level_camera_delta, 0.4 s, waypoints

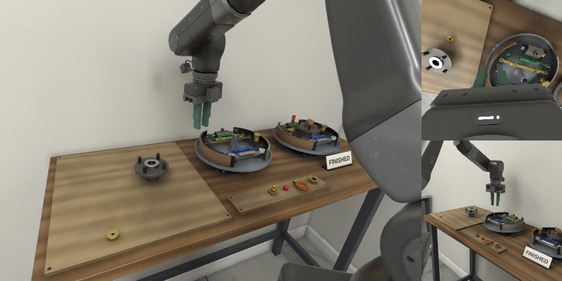R -4 268 668, 0 100 1, 67 -1 75, 23. Base. Camera 386, 4 43 90, 100 -9 0

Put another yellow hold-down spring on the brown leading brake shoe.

R380563456500473500500 B500500500
